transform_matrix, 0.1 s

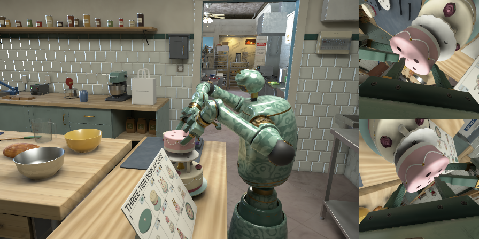R 477 261 278, 39 69 -60, -58 70 42, 76. L 452 354 279, 59 -41 -70, 8 89 -45, 69. Base. Camera 367 1419 637, 10 -96 -26, -99 -11 1
right matrix: -0.712 -0.582 0.392 0.477 -0.186 0.695 0.694 0.261 -0.677 0.421 -0.604 0.278; gripper: 0.076
left matrix: -0.806 0.079 0.587 0.452 -0.210 0.889 -0.408 0.354 -0.554 -0.452 -0.699 0.279; gripper: 0.069
base: 0.000 0.000 0.000

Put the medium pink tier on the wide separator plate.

right matrix: -0.713 -0.596 0.368 0.467 -0.189 0.669 0.718 0.277 -0.675 0.443 -0.590 0.278; gripper: 0.073
left matrix: -0.805 0.098 0.585 0.448 -0.209 0.876 -0.434 0.357 -0.556 -0.472 -0.684 0.280; gripper: 0.065
